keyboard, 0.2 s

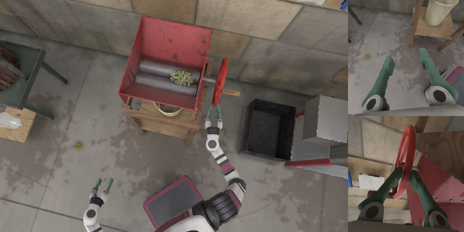R 213 1174 344, 9 1 100, -100 4 9, 17. L -405 1346 -51, 11 59 80, 97 -25 5, 60. Camera 1916, -1 97 24, 100 1 0

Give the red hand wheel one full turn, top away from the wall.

R> d1 f11 w5 i3 l1 x9
